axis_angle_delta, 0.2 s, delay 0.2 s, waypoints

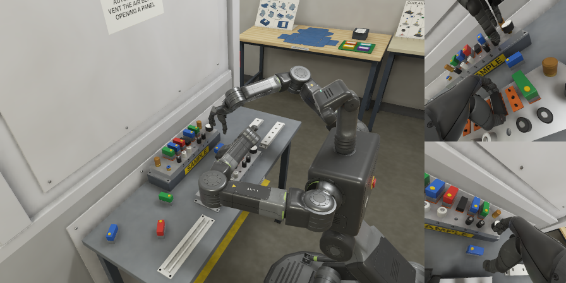R 603 -119 155, 1 0 -100, 94 -34 1, 71, tips 15 4 124, 24 89 125, 6 90 126, -10 40 66, -21 39 60. L 493 -19 50, 1 -3 -100, -100 -6 -1, 49, tips 15 -14 124, 24 -78 125, 7 -78 125, -10 -43 56, -22 -41 51. Base. Camera -56 893 970, 46 -66 -60, -84 -53 -6

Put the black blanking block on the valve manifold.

right position: 0.1 -0.1 -0.1; rotation: -0.29 -0.34 0.90 0.3; gripper: 7.1; thumb: 0.0 0.0 0.0; index: 0.0 0.0 0.0; middle: 0.0 0.0 0.0; ring: 0.0 0.0 0.0; little: 0.0 0.0 0.0
left position: 0.0 0.1 -1.0; rotation: 0.48 0.88 0.00 0.7; gripper: 3.6; thumb: 0.6 -4.9 -1.8; index: -0.3 2.4 -0.6; middle: -0.2 2.5 -0.8; ring: 0.0 0.0 0.0; little: 0.0 0.0 0.0
base: 0.0 0.0 0.0
